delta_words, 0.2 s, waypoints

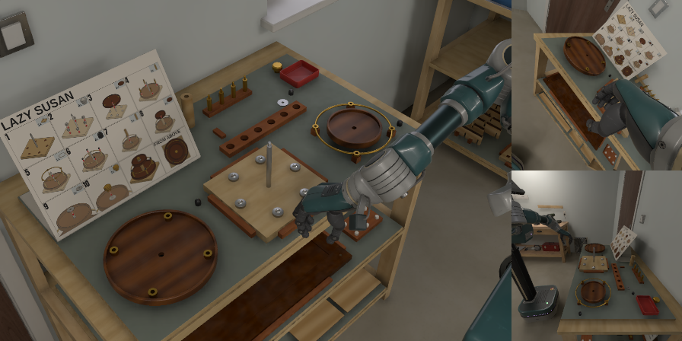R 121 890 722, -1 100 0, -91 -1 41, 34, tips 15 22 124, 21 70 126, 4 71 125, -13 72 122, -27 73 109. Base. Camera 1066, 0 70 71, 100 0 0

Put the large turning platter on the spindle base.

R left 12 down 5 near 2 cw 9 close 3t500501500i500499500m500498500r500497500l500498500 B500500500
